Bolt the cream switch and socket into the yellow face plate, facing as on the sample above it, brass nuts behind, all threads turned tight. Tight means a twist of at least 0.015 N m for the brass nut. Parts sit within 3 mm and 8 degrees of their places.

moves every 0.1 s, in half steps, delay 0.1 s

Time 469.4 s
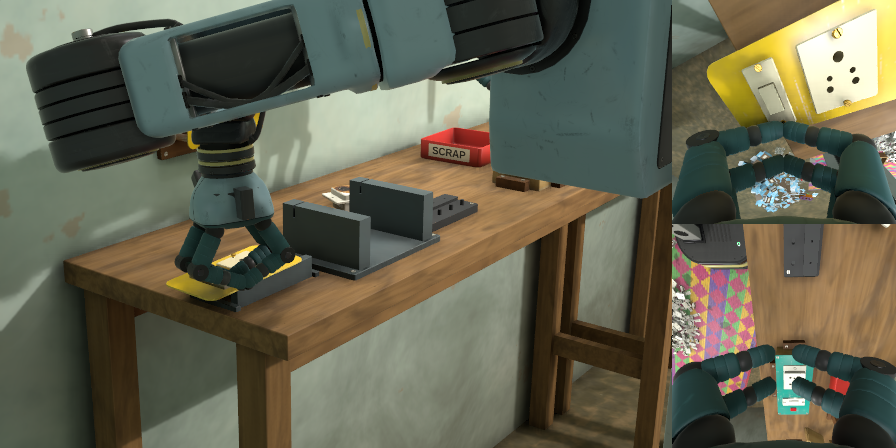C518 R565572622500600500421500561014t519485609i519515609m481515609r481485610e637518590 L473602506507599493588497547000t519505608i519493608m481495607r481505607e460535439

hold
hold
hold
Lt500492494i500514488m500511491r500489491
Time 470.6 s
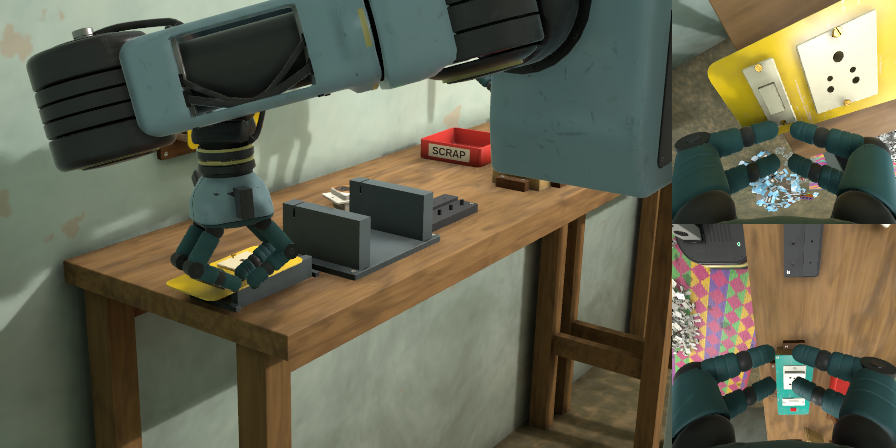C518 R565572621500600500421500561014t519485609i519515609m481515609r481485610e637518590 L473602506507599493588497547011t519513608i519486609m481487608r481513608e460535439

L503496503500484500500t500501501i500499501m500499501
L506490504501472497500
L506492504501474497500
hold
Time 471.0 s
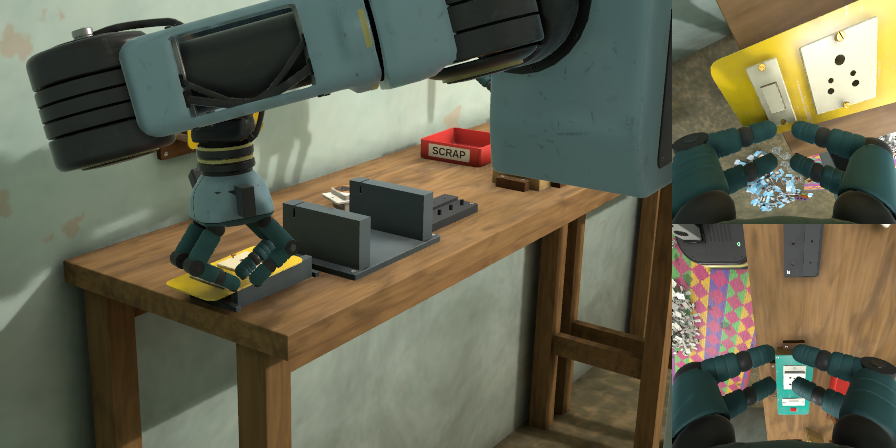C518 R565572621500600500421500561014t519485609i519515609m481515609r481485610e637518590 L474601507509599494583496556012t519514609i519486609m481486609r481514609e460535438

hold
hold
hold
L508494508497454499500
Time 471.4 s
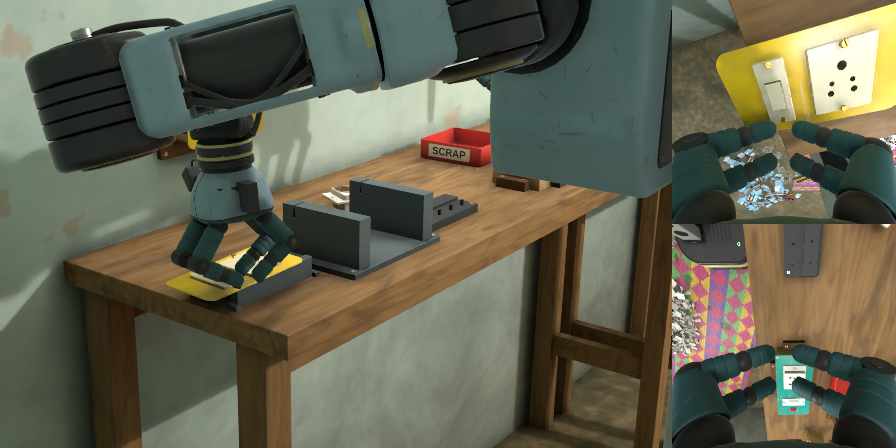C518 R565572621500600500421500561014t519485609i519515609m481515609r481485610e637518590 L474600507509599494581496558013t519514609i519486609m481486609r481514609e460535438

L510488513497406497500
L508488523496370495500
L502492530496356495500
L496496535496352495500
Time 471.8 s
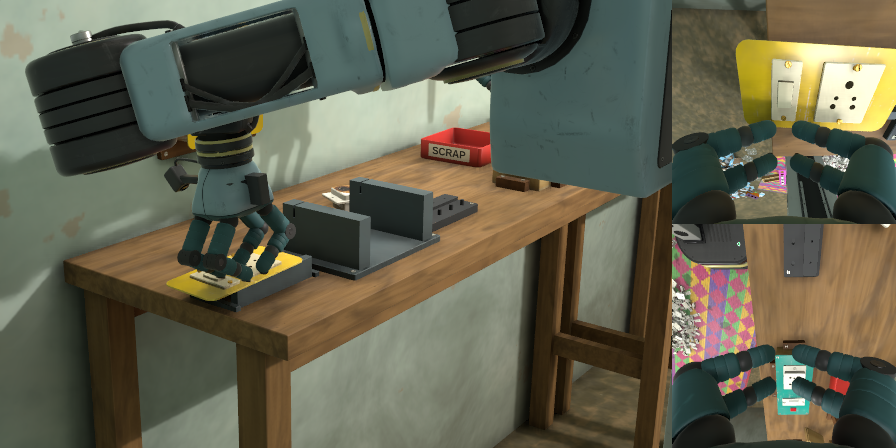C518 R565572621500600500421500561014t519485609i519515609m481515609r481485610e637518590 L475599510513599499534496594013t519514609i519486609m481486609r481514609e460536438

L490498537496350495500
L484500538496350495500e502504480
L478500536498350495500e501502478
L473502534498350495500
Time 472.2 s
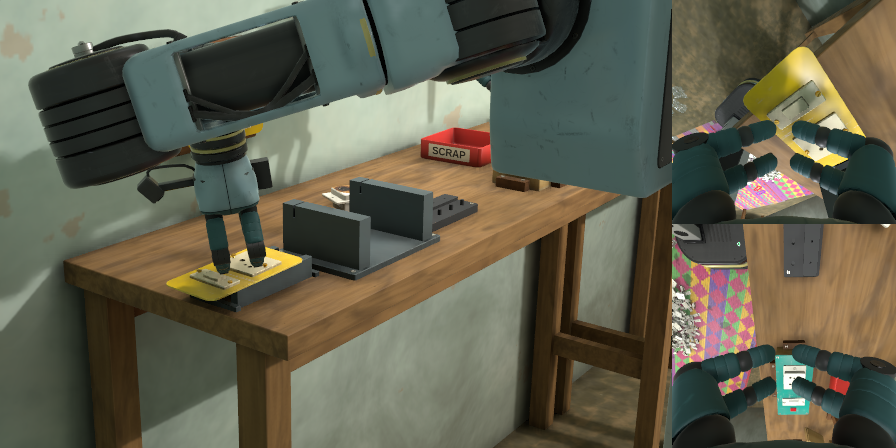C518 R565572621500600500421500561014t519485609i519515609m481515609r481485610e637518590 L472598516513599508454499589013t519514609i519486609m481486609r481514609e460537439

L472502530498350495500
L468502527496350495500
L466502522496350495500
L463502516496350495500
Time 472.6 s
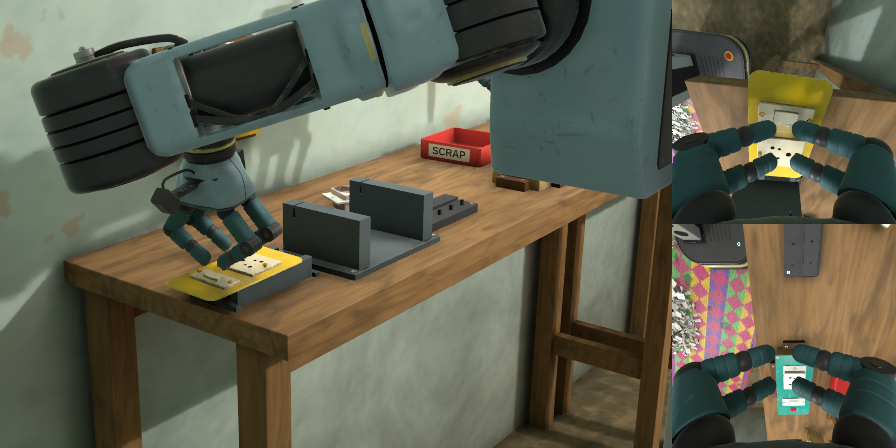C518 R565572621500600500421500561014t519485609i519515609m481515609r481485610e637518590 L467598520507599514406502535013t519514609i519486609m481486609r481514609e461539440

L464502512497350497500
L464502507497348497500
L467502504497348497500
L470502500496348495500e502506495
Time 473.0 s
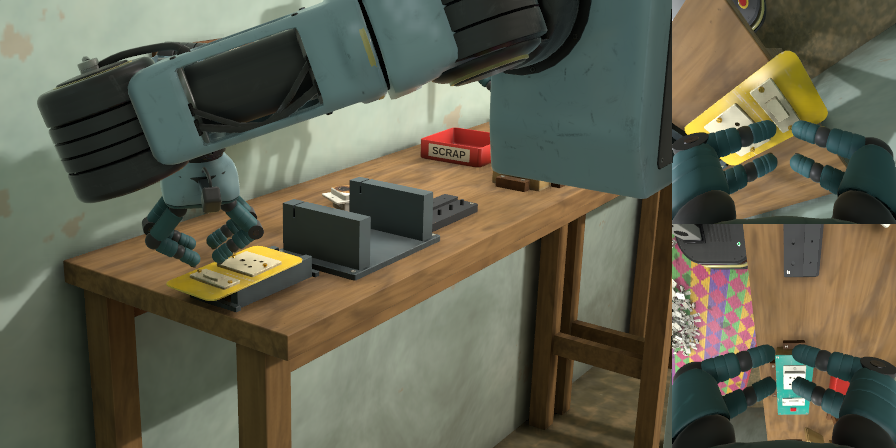C518 R565572621500600500421500561014t519485609i519515609m481515609r481485610e637518590 L460598521496599512417504445013t519514609i519486609m481486609r481514609e462541441

L474502496498358495500
L483502496499396498500
hold
hold
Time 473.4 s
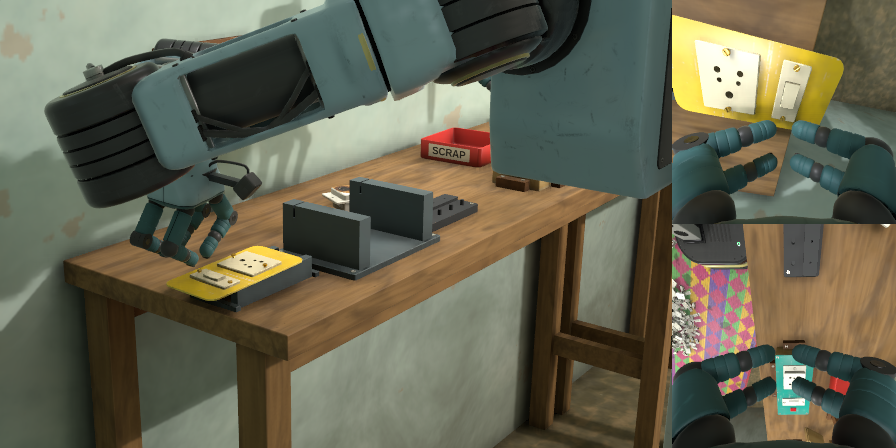C518 R565572621500600500421500561014t519485609i519515609m481515609r481485610e637518590 L456599521492599508463504407013t519514609i519486609m481486609r481514609e462542443

L503502501500492500500
hold
hold
hold
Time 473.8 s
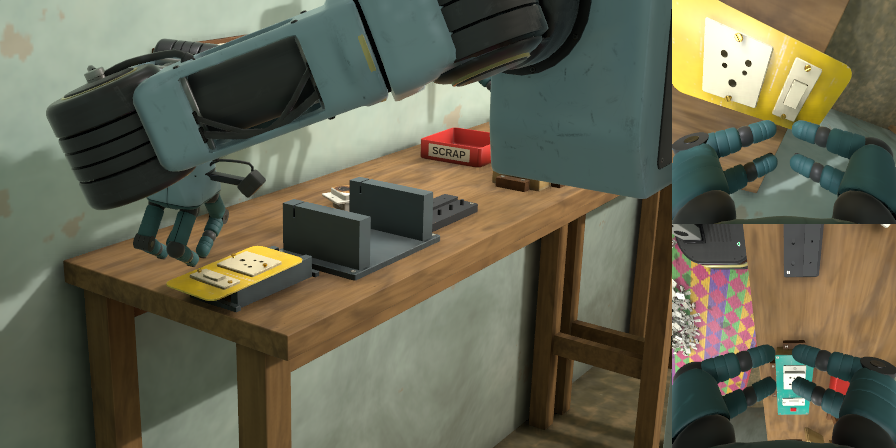C518 R565572621500600500421500561014t519485609i519515609m481515609r481485610e637518590 L456599521492599507469504405013t519514609i519486609m481486609r481514609e462542443

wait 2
L503510501
L504516500
L504520500
L505518502
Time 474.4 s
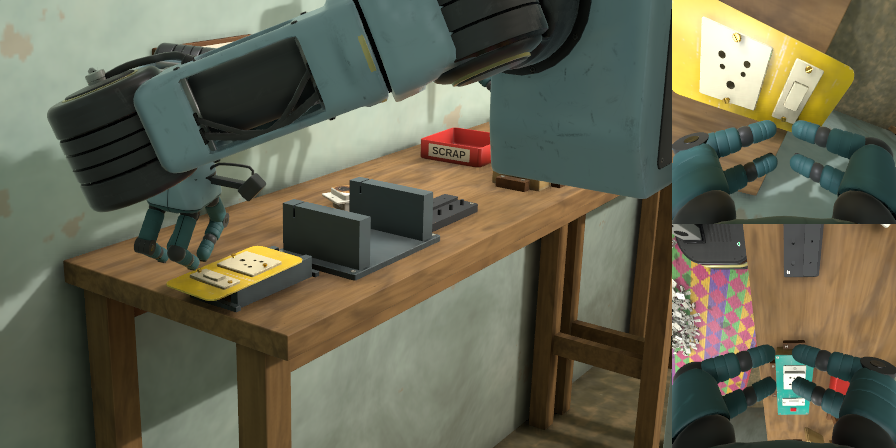C518 R565572621500600500421500561014t519485609i519515609m481515609r481485610e637518590 L456600520492599507469504405013t519514609i519486609m481486609r481514609e462543443

hold
hold
hold
hold
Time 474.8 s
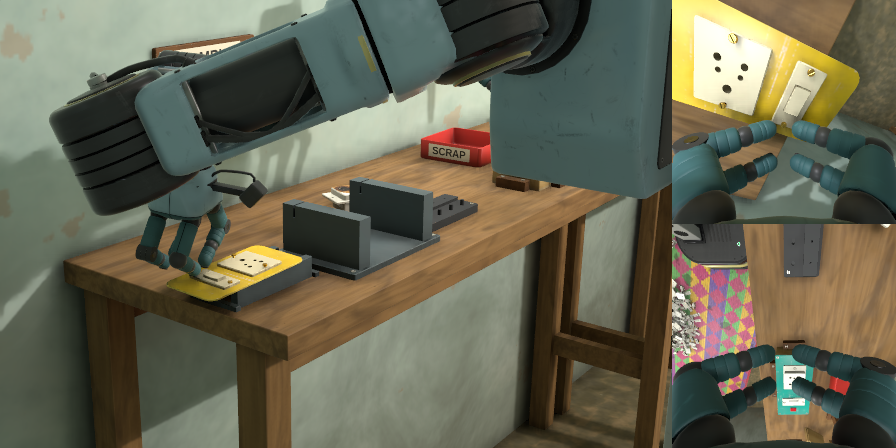C518 R565572621500600500421500561014t519485609i519515609m481515609r481485610e637518590 L457602521492599507469504405013t519514609i519486609m481486609r481514609e463543444

hold
Lt500495500i500505500m500505501r500495501
hold
Lt500495500i500501500m500505500r500495500
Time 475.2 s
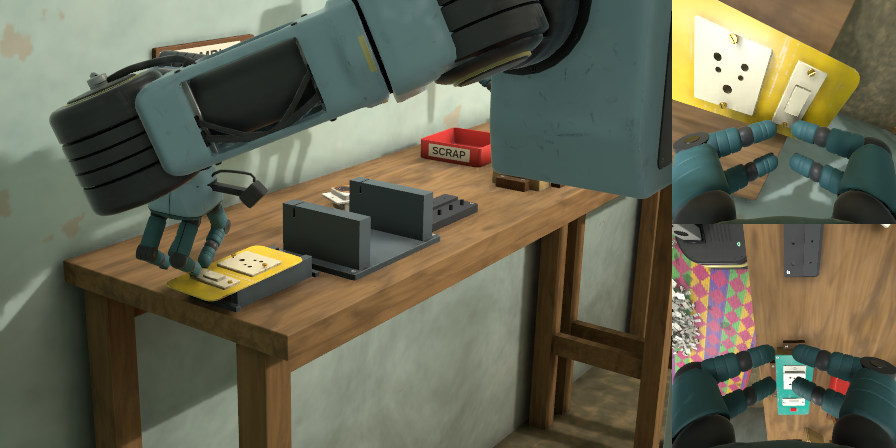C518 R565572621500600500421500561014t519485609i519515609m481515609r481485610e637518590 L457602521492599507469504405007t519511609i519488609m481489610r481511609e463543444

L502502499t500495500i500498500m500505500r500495500
Lt500499500m500506500r500495500
Lt500498498i500505497m500504497r500497497
Lt500495495i500513492m500509492r500491492
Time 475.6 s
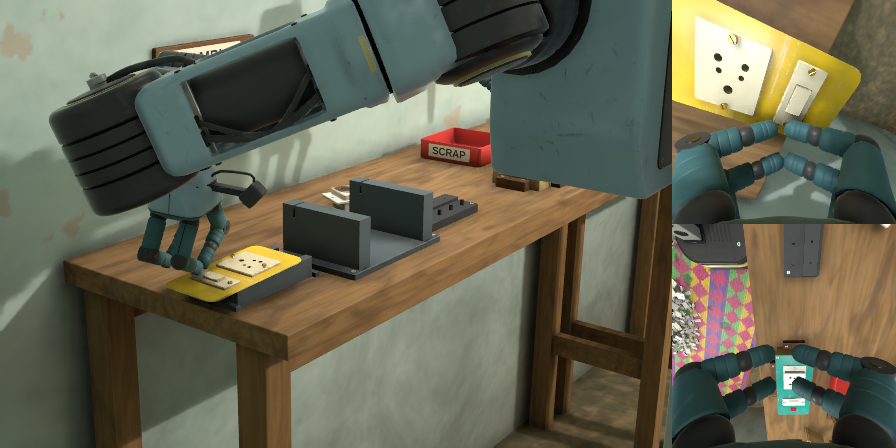C518 R565572621500600500421500561014t519485609i519515609m481515609r481485610e637518590 L457602520492599507469504405003t519508608i519489608m481494609r481507609e463543443

Lt500489491i500520485m500515485r500485485
Lt500490492m500515486r500484486
Li500513490
Lt500492494
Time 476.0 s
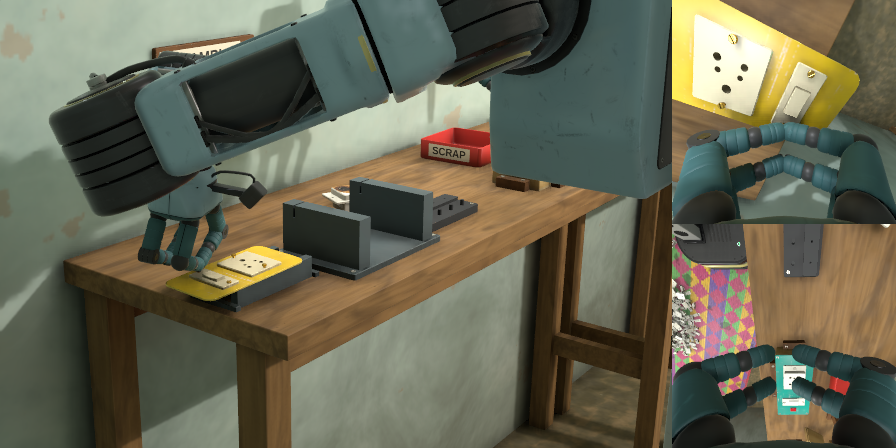C518 R565572621500600500421500561014t519485609i519515609m481515609r481485610e637518590 L457602520492599507469504405000t519505606i519495606m481495607r481505607e463543443

hold
Lt500494496i500509494m500511491r500490492
Lt500498498i500504497m500506495r500494495
Lt500501500i500499500m500501498r500499498
Lt500503501i500496501m500498500r500502500
L503502503i500497501
Li500498501m500499500r500501500
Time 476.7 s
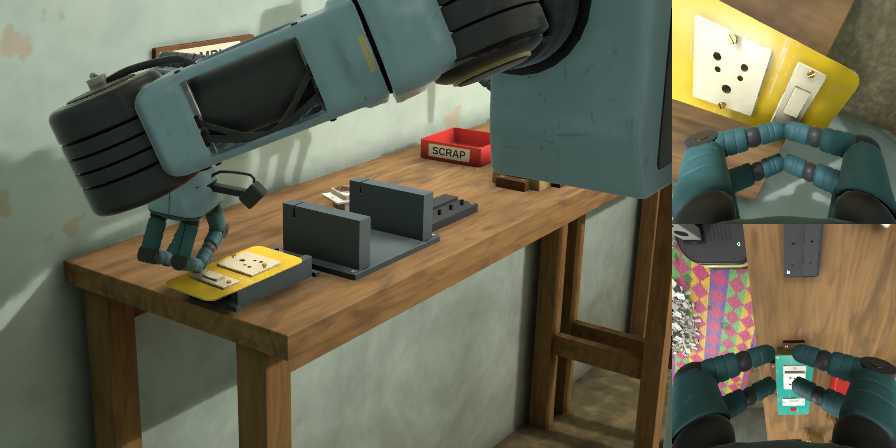C518 R565572621500600500421500561014t519485609i519515609m481515609r481485610e637518590 L457602520492599507469504405000t519508607i519492607m481493608r481507607e463543443

Lt500496497i500506496m500506495r500494495
Lt500492494i500512491m500512490r500488490
Lt500499502i500501502m500500502r500500502
Lt500503503i500497503m500496502r500504502
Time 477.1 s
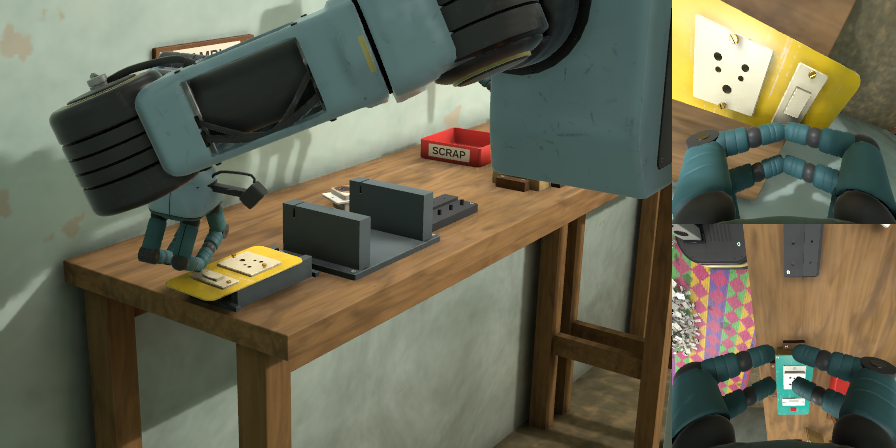C518 R565572621500600500421500561014t519485609i519515609m481515609r481485610e637518590 L457602521492599507469504405000t519506607i519494607m481494608r481506607e463544444

Lt500503502i500497502m500497501
Li500499500m500499499r500502500
Lt500499498i500503497m500504497r500497497
Lt500494495i500510492m500510492r500489492
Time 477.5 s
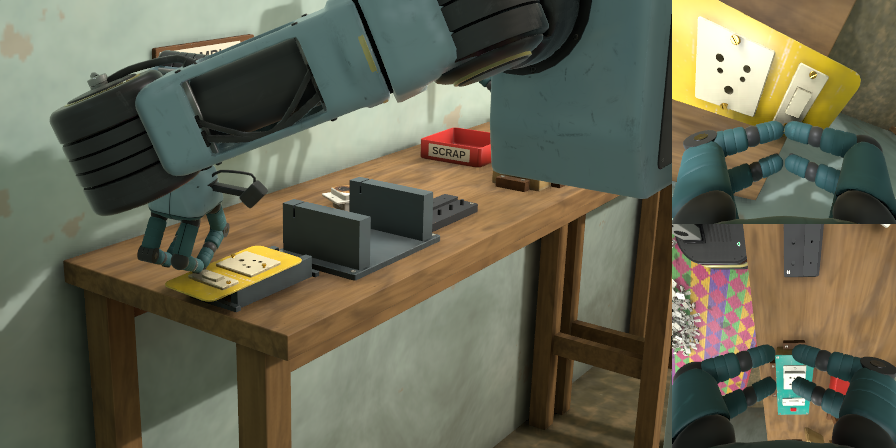C518 R565572621500600500421500561014t519485609i519515609m481515609r481485610e637518590 L457602521492599507469504405000t519508608i519492608m481492607r481508608e463544444

Lt500490492i500515487m500515487r500484486
Lr500486488
Lt500495497i500508494m500508494r500492494
L503502503t500499499i500503497m500504497r500497497
Lt500502502i500498501m500499501r500502501
Lt500504502i500495502m500496502r500504502
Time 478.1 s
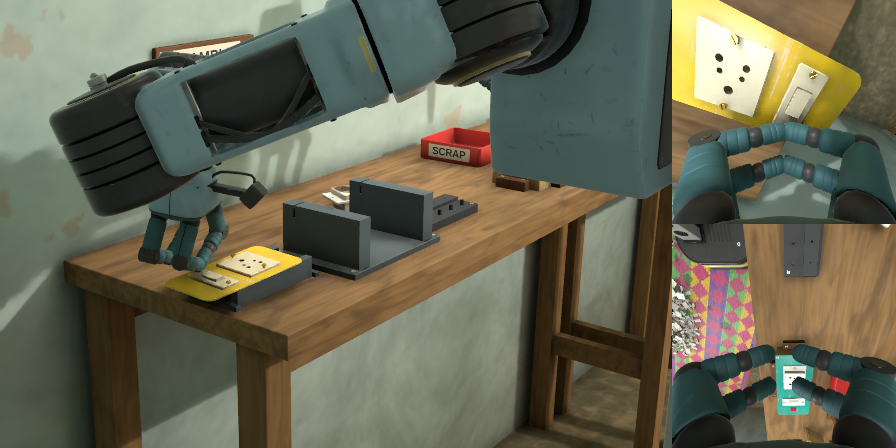C518 R565572621500600500421500561014t519485609i519515609m481515609r481485610e637518590 L457602521492599507469504405000t519506606i519495606m481495606r481506606e463544444

hold
hold
Lt500497498i500506496m500505496r500494496
Lt500491494i500513490m500513490r500487490
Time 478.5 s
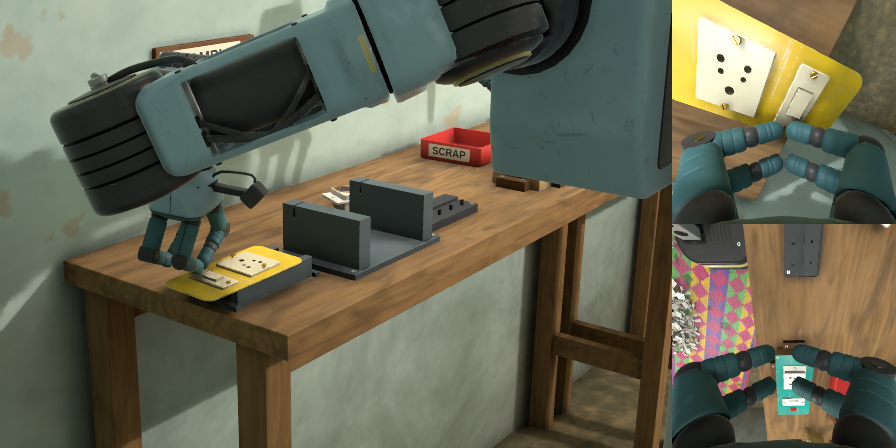C518 R565572621500600500421500561014t519485609i519515609m481515609r481485610e637518590 L457602521492599507469504405001t519509608i519491607m481492607r481508607e463544444

Lt500489492i500515487m500515487r500485487
L502500499t500493494i500510491m500511490r500489490
L499500498t500501499i500501498m500502497r500498497
L498496496t500509502i500490503m500491502r500509502
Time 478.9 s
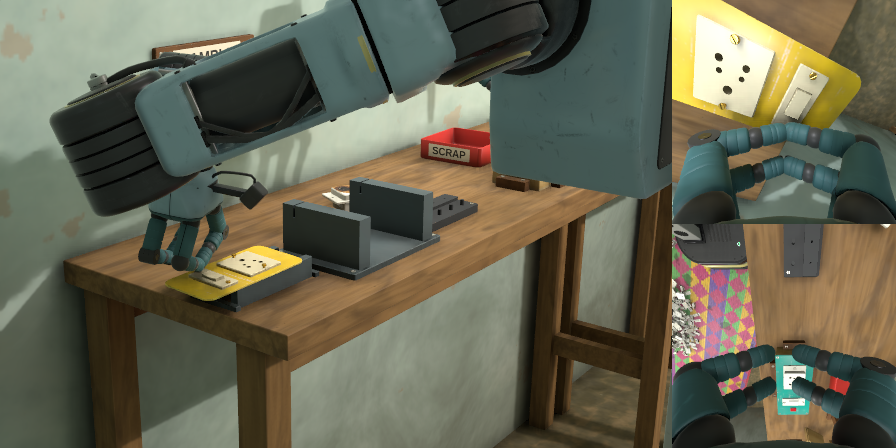C518 R565572621500600500421500561014t519485609i519515609m481515609r481485610e637518590 L457602521492599507469504405000t519506606i519496604m481495605r481505605e463544443

L499492498t500512504i500486505m500486504r500514504
L502490499m500488504
Lt500505502i500493503m500493503r500507503
L503498501t500501500i500498501m500498501r500502501
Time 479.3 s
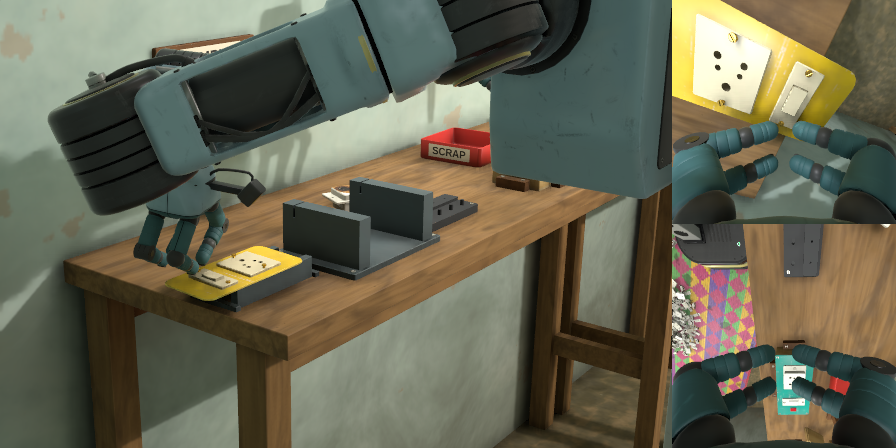C518 R565572621500600500421500561014t519485609i519515609m481515609r481485610e637518590 L456601520492599507469504405018t519518609i519483609m481483609r481517609e462543443

Lt500499500r500499500
Lt500498500i500501500m500501500
hold
Lm500502500r500499500
Lt500499500i500501500r500499500
Lr500499500
Lr500499500
Lt500499500i500501500m500501500r500498500
Lr500499500
Lr500499500
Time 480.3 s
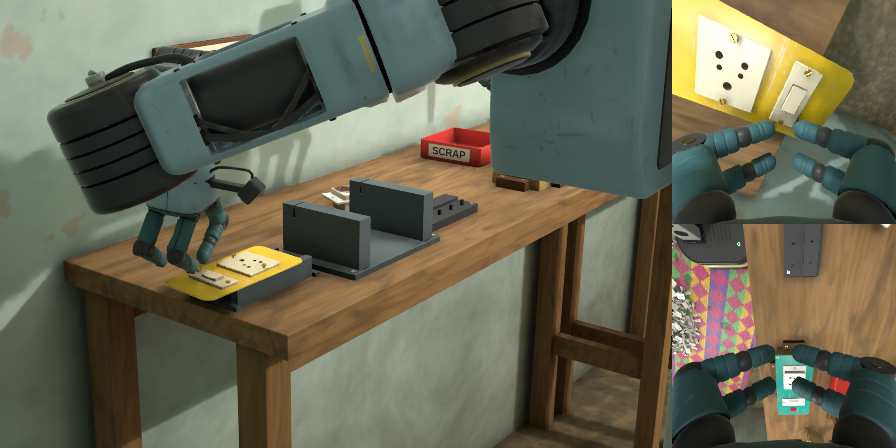C518 R565572621500600500421500561014t519485609i519515609m481515609r481485610e637518590 L456601520492599507469504405013t519515609i519485609m481485609r481515609e462543443

L503504503
L502508505
L502510505
hold
hold
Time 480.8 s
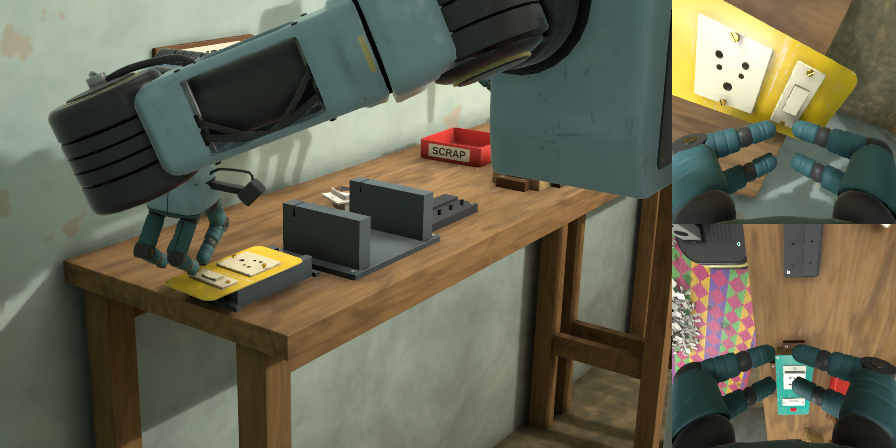C518 R565572621500600500421500561014t519485609i519515609m481515609r481485610e637518590 L456601521492599507469504405013t519514609i519485609m481485609r481515609e463543444

hold
L503502501
hold
hold
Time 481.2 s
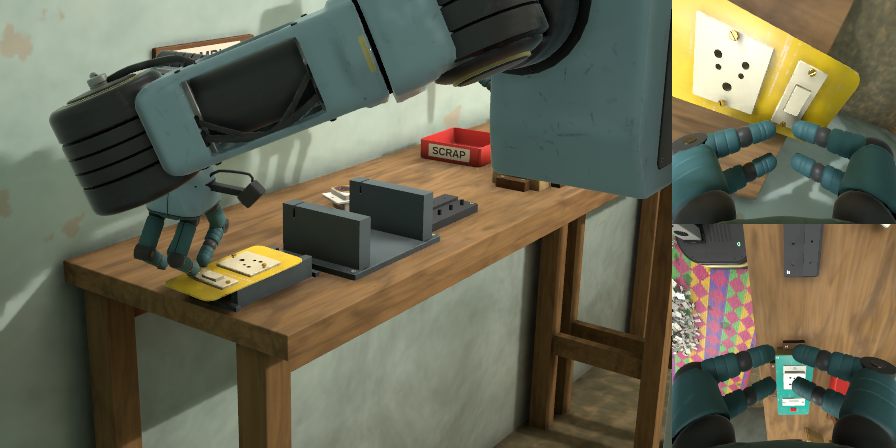C518 R565572621500600500421500561014t519485609i519515609m481515609r481485610e637518590 L456602521492599507469504405013t519514609i519485609m481485609r481515609e463543444

hold
Lt500495500i500504500m500505500r500495500
hold
Lt500495500i500505500r500495500
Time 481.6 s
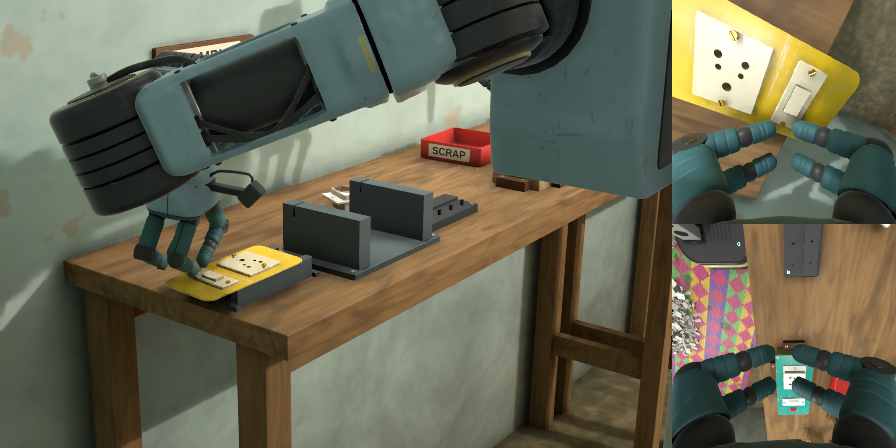C518 R565572621500600500421500561014t519485609i519515609m481515609r481485610e637518590 L456602521492599507469504405007t519511609i519487609m481488609r481512609e463543444

Lt500495500i500505500m500505500r500495500
Lt500495500i500504500m500505500r500495500
Lt500495500i500505500m500505500r500495500
Lt500497500i500505500m500504500r500496500
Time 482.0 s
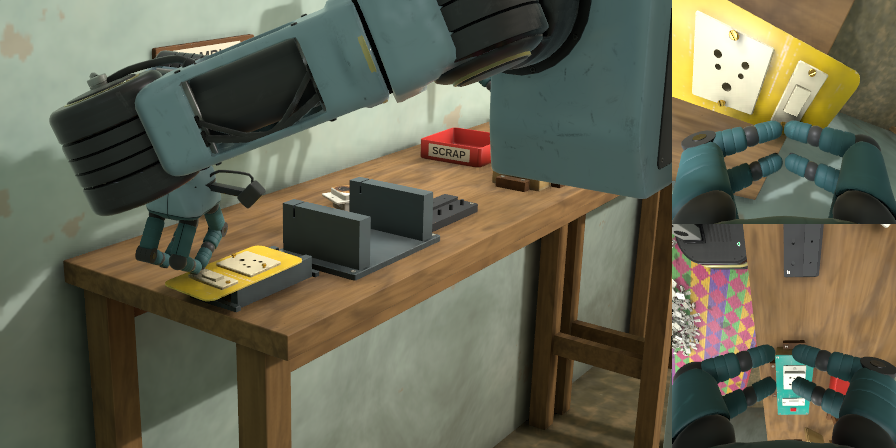C518 R565572621500600500421500561014t519485609i519515609m481515609r481485610e637518590 L456602521492599507469504405000t519506609i519492609m481493609r481507609e463543444

Lt500498498i500503497m500503497r500497497
Li500503497
L503502501498500501500
L503502501t500497498i500504497m500504497r500496497
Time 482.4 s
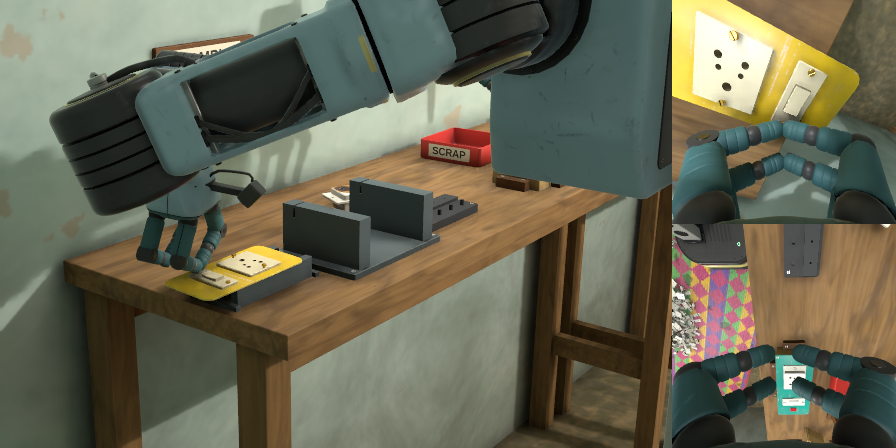C518 R565572621500600500421500561014t519485609i519515609m481515609r481485610e637518590 L456602521492599507469504405000t519505609i519493609m481494608r481506608e463543444

hold
Lt500496498i500505497m500505497r500495497
L503502503i500506496
Lm500506497r500494497
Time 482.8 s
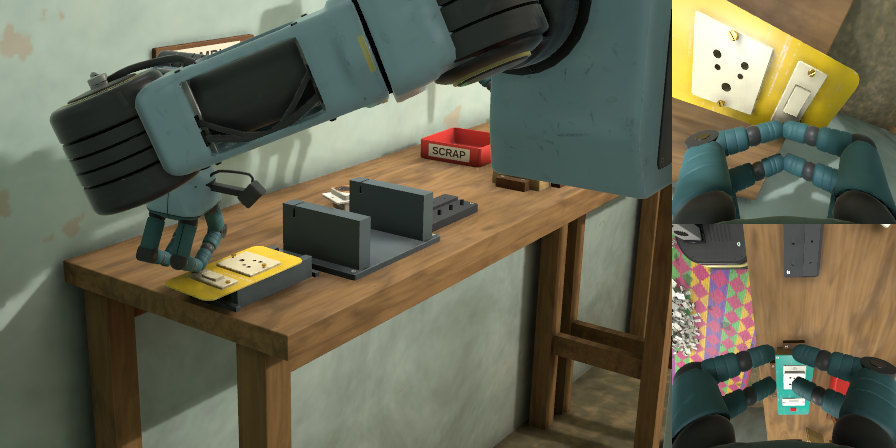C518 R565572621500600500421500561014t519485609i519515609m481515609r481485610e637518590 L456602521492599506469503405000t519505609i519492609m481494608r481506608e463543444

Lt500495497i500507495m500506496r500494496
L503504503i500508495m500507496r500493496
Lt500495496i500509494m500507495r500492495
hold
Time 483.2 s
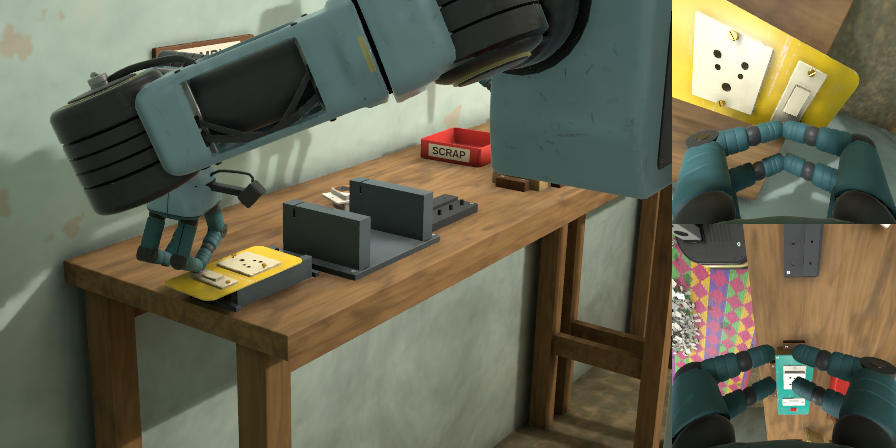C518 R565572621500600500421500561014t519485609i519515609m481515609r481485610e637518590 L456602521492599506469504405000t519505609i519493609m481494608r481505608e463543444

Lt500494496i500510493m500508494r500492494
Lm500509493r500491493
hold
L503504503500500500500t500493495i500511491m500510492r500490492
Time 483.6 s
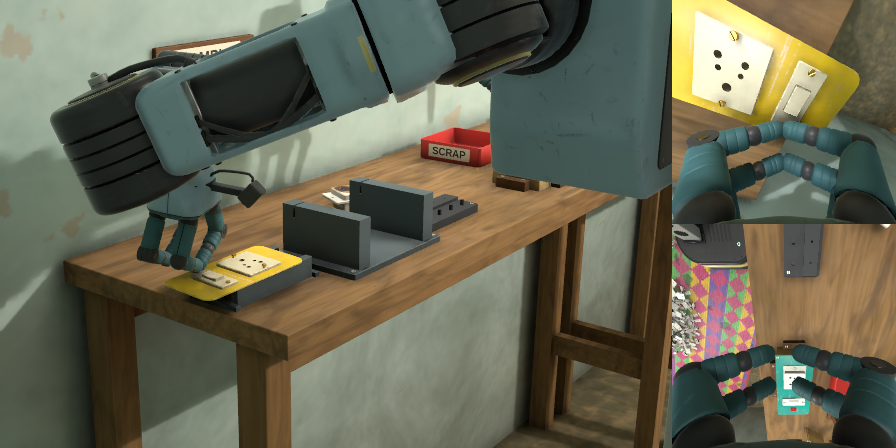C518 R565572621500600500421500561014t519485609i519515609m481515609r481485610e637518590 L456602521492599506469504405000t519505609i519493609m481494608r481505609e463543444

hold
Lt500492494i500512490m500511491r500489491
hold
Li500513489m500512490r500488490
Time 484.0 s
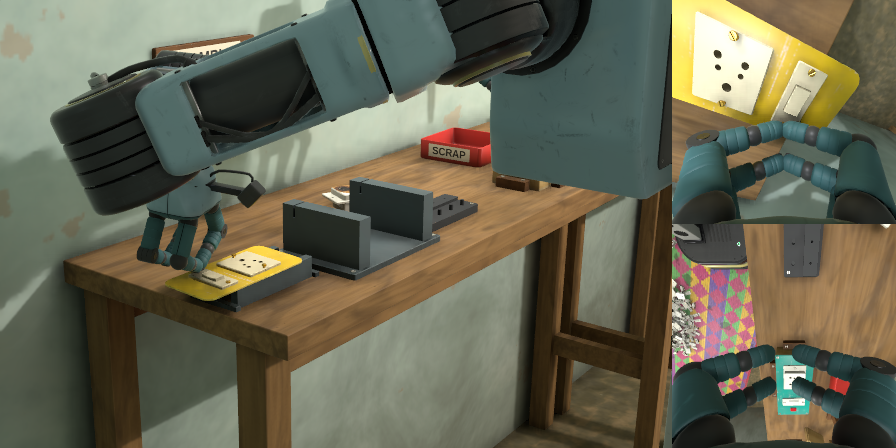C518 R565572621500600500421500561014t519485609i519515609m481515609r481485610e637518590 L456602521492599506469504405000t519505608i519493609m481495608r481505608e463543444

Lt500491493i500514488r500488489
Lm500513489r500487489
hold
Lt500490492i500515487m500514488r500486488
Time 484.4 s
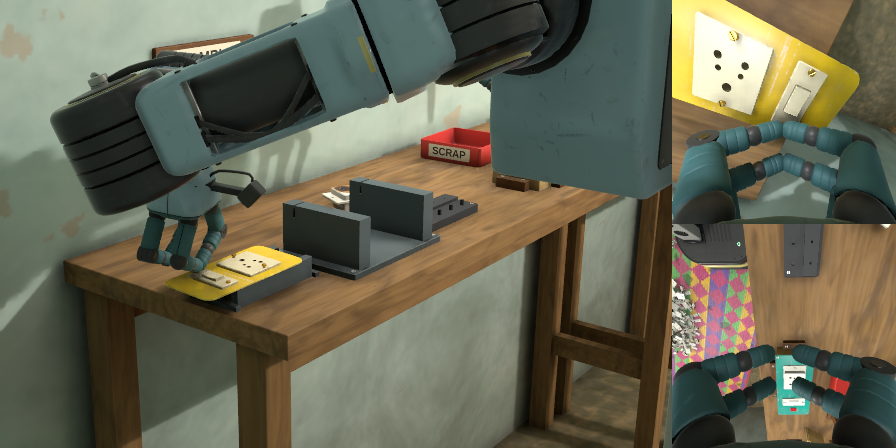C518 R565572621500600500421500561014t519485609i519515609m481515609r481485610e637518590 L456602521492599507469504405000t519505608i519493609m481495608r481505608e463543444

hold
Lt500489491i500516485m500515486r500486486
hold
L505502507501526502500i500517484r500485486
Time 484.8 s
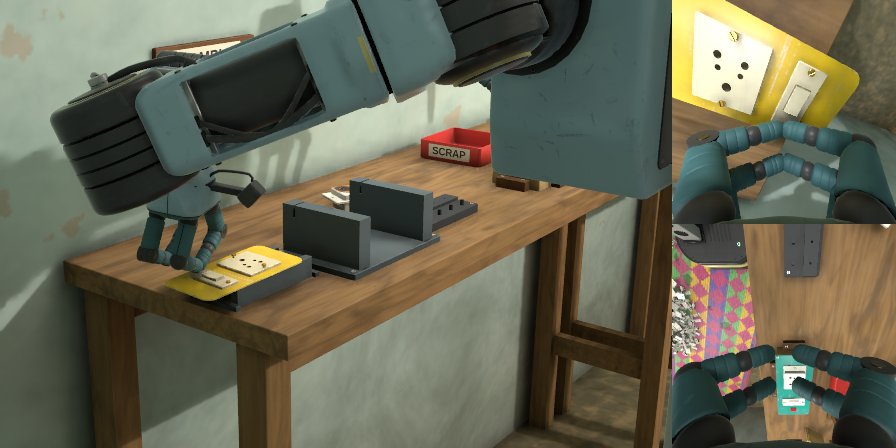C518 R565572621500600500421500561014t519485609i519515609m481515609r481485610e637518590 L456602521492599507469504405000t519505608i519493609m481495608r481505608e463543444

L510502513501572502500
L514502518503614503500
L521502519507640501500
L524502516510652498500
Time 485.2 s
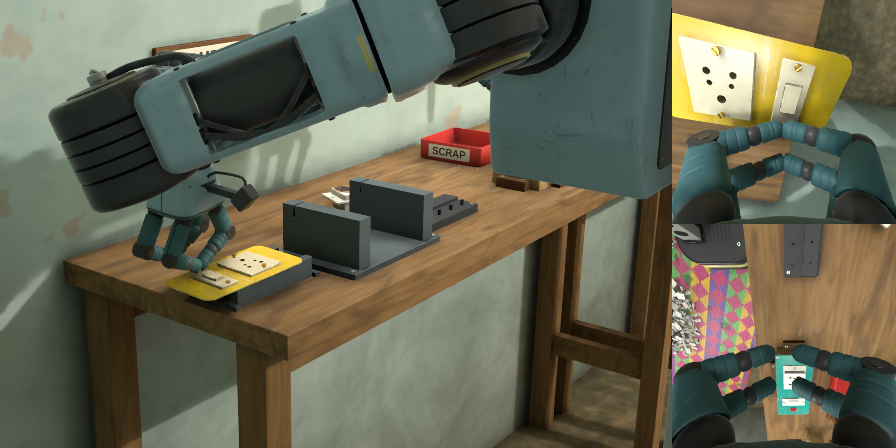C518 R565572621500600500421500561014t519485609i519515609m481515609r481485610e637518590 L457602523496599511427505432000t519505608i519493609m481495608r481505608e462542444

L529502511510656493500
L531502506508656492500
L531502502506656493500
L531502495505656496500
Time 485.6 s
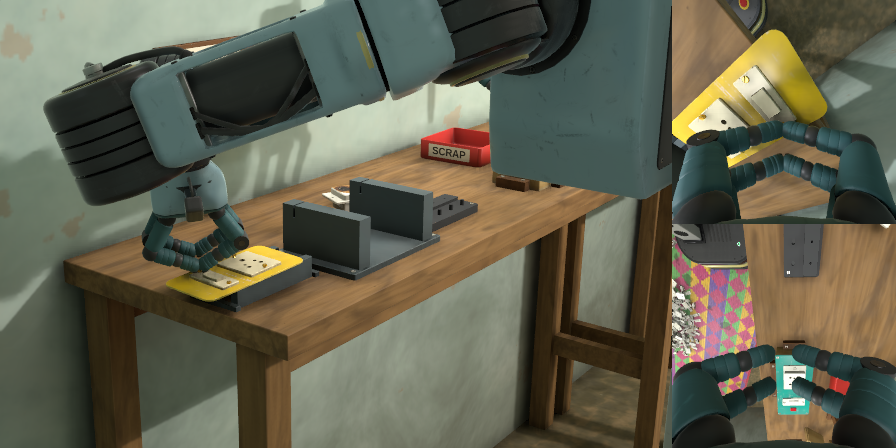C518 R565572621500600500421500561014t519485609i519515609m481515609r481485610e637518590 L461602524509599513400509501000t519505608i519493609m481495608r481505608e462541444

L529502492504658500500
L525502487506658504500
L521502482508656508500
L515502480512656508500
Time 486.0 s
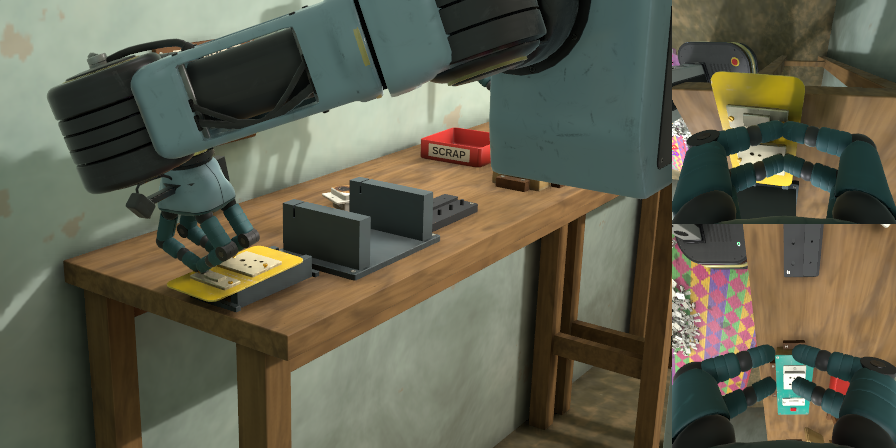C518 R565572621500600500421500561014t519485609i519515609m481515609r481485610e637518590 L466602522516599503445507584000t519505608i519493609m481495608r481505608e462540447

L509504476517656508500e492482471
L505504476518658505500
L499504477515658504500i500517483
L493504479510658502500
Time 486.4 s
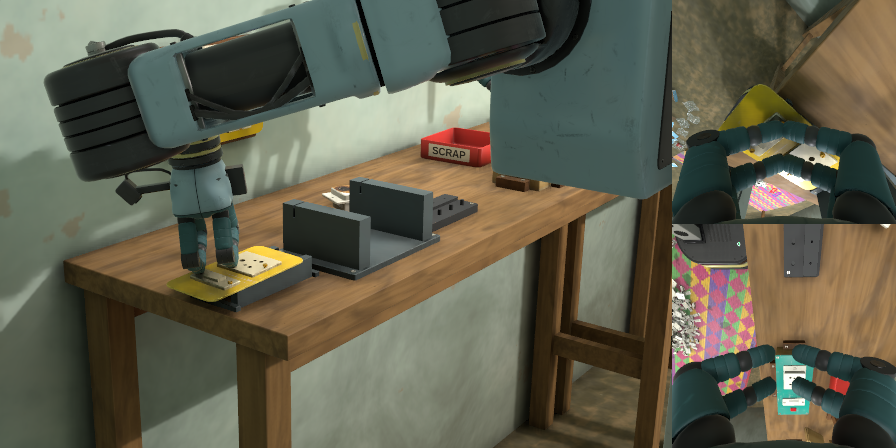C518 R565572621500600500421500561014t519485609i519515609m481515609r481485610e637518590 L466602518514599499518498598000t519505609i519493609m481495608r481505608e461537446

L488504483507658501500t500489490
L490504487505630502500
L492502492504584500500
hold
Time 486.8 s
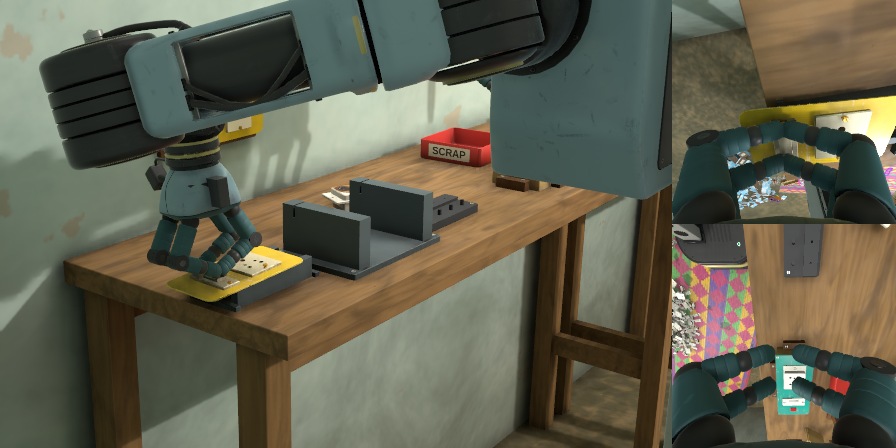C518 R565572621500600500421500561014t519485609i519515609m481515609r481485610e637518590 L464602515509599494585495552000t519505609i519493608m481495608r481505608e460535446

L502502499500516500500
L503502501
hold
hold
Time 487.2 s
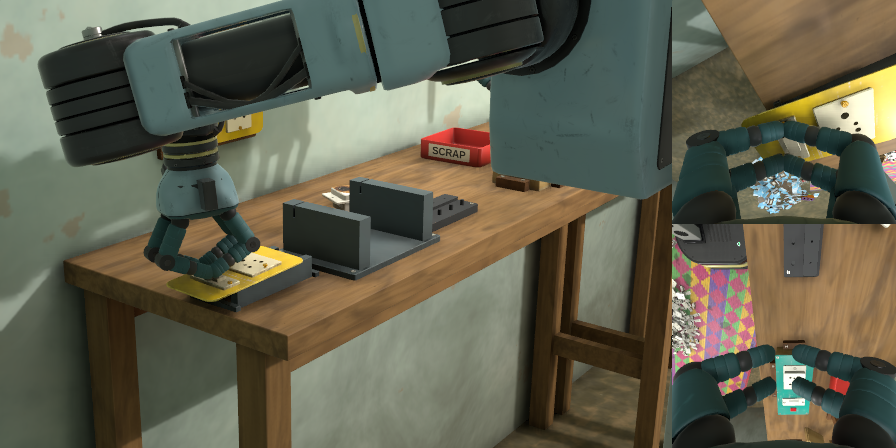C518 R565572621500600500421500561014t519485609i519515609m481515609r481485610e637518590 L464602514509599494589495546000t519505609i519493608m481495608r481505608e460535445

Lt500488489i500516485
L503502501t500494495i500509493m500508493r500492493
L501502497t500501500i500501500m500501500r500501500
L501498497498492501500t500502500i500498500m500498500r500502500
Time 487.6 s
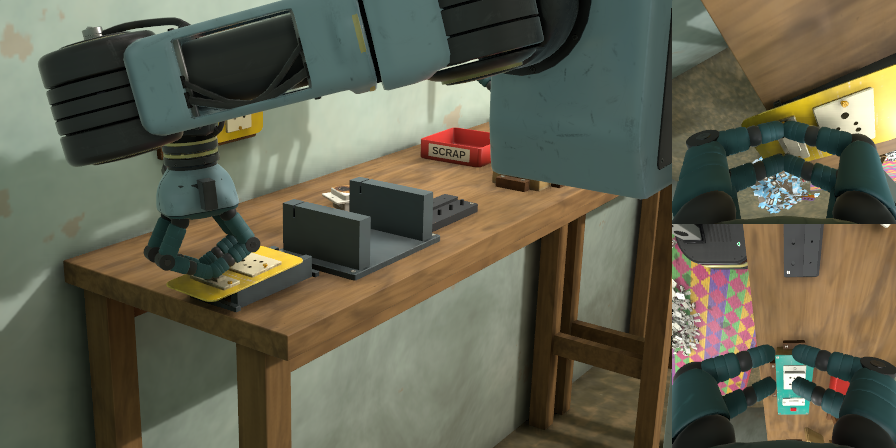C518 R565572621500600500421500561014t519485609i519515609m481515609r481485610e637518590 L464602514509599494589495546000t519505609i519493608m481494608r481505608e460535445

L502492499498478501500t500508500i500492500m500493500r500507500
L503490503498472501500t500508500i500493500m500492500r500507500
L503492503498478501500
hold
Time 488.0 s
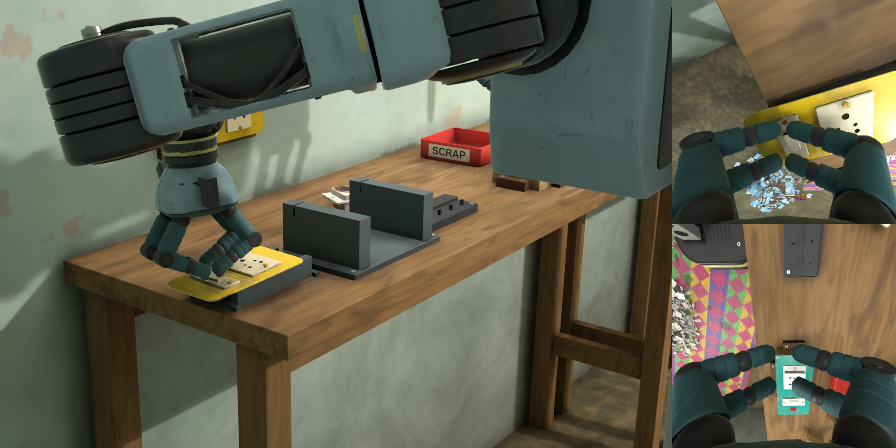C518 R565572621500600500421500561014t519485609i519515609m481515609r481485610e637518590 L464601514509599494583496556010t519513609i519487609m481488609r481512609e460535445

Lr500502500
hold
hold
L510500507500454500500
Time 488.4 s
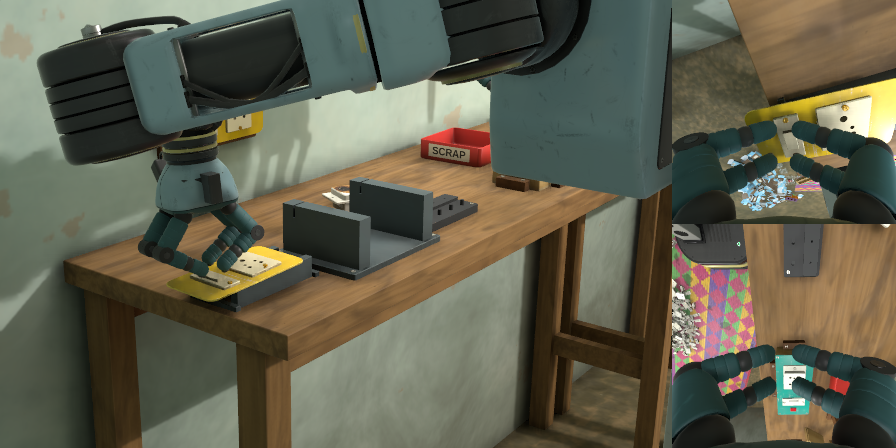C518 R565572621500600500421500561014t519485609i519515609m481515609r481485610e637518590 L464600514509599494582496557012t519514609i519486609m481486609r481514609e460535445

L515500513497410499500
L515502520495374498500
L512502523490360498500
L509500525488356497500
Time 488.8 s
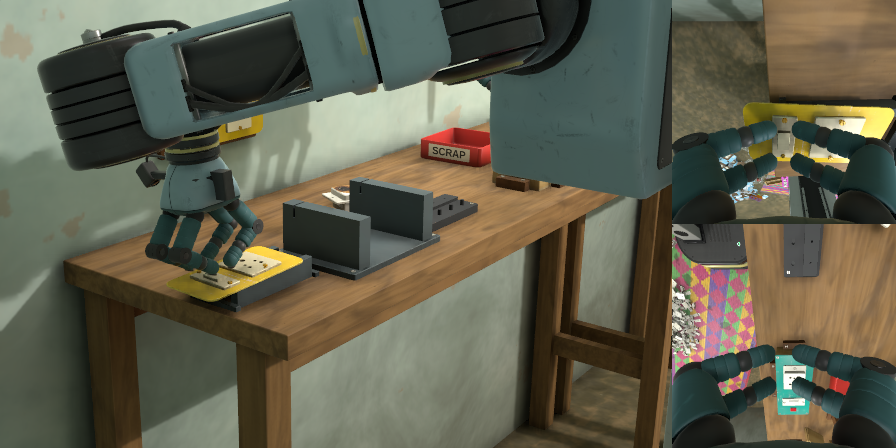C518 R565572621500600500421500561014t519485609i519515609m481515609r481485610e637518590 L465600516512599497546497588012t519514609i519486609m481486609r481514609e460537445

L506500524485354496500
L500500524484354494500
L494500522485354491500e500504485
L492502521490354491500
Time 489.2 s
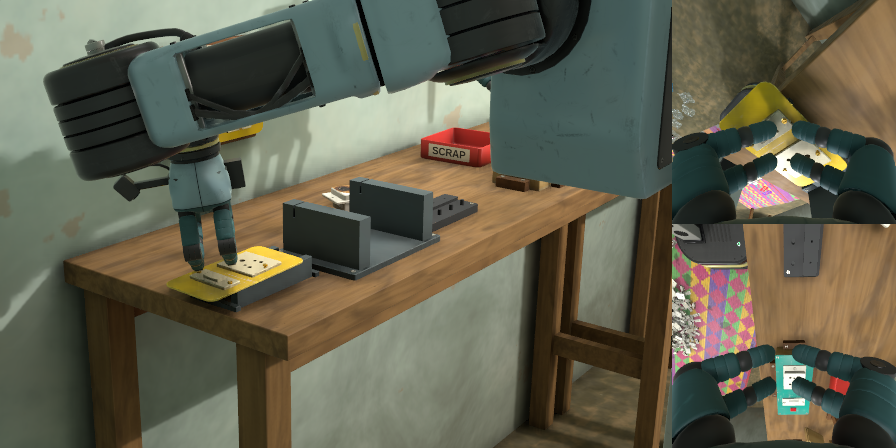C518 R565572621500600500421500561014t519485609i519515609m481515609r481485610e637518590 L466600521516599501459506591012t519514609i519486609m481486609r481514609e461538447

L486502519492354492500
L484502514496354495500
L482500510497352499500
L480500504497352503500
